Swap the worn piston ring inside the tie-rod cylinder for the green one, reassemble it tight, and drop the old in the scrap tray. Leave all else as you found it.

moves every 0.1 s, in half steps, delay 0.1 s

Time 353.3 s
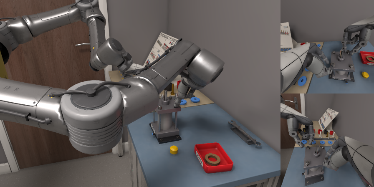C524 R530586420468593517531493595002t516537634i517563636m507548570r489545562e475545329 L507586436526591467422500437008t516467634i517433635m507453580r489457571e436507510

Ri500501499
Rt500499500i500501500
Rt499497500i499504500
Rt499494500i499506500m500500502r500499503
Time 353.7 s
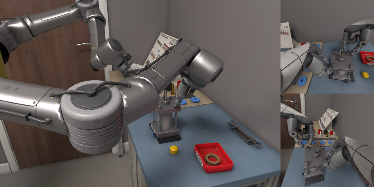C524 R530586420468593517531493595004t516536634i517564635m507548570r489545562e475545329 L507586436526591467422500437008t516467634i517433635m507453580r489457571e436507510

Rt499495500m500498504r500499506
Rt500498500m500497505r500499506
R500498500i500502500m500498505r500499506
R508498496500502500500m500500502
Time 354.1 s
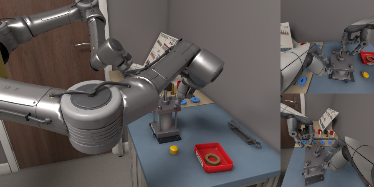C524 R530586420468593517531493595011t515530634i516570635m507546574r489544567e475545329 L507586436526591467422500437008t516467634i517433635m507453580r489457571e436507510

R516496493498506500500t500502500i500499500m500502505r500499503e503492512
R514496493498514502500e500488500
R508496492500524504500t500506499i500494499m500501501r500500499
R502498492500530504500t500501500i500498500m500501501r500500501
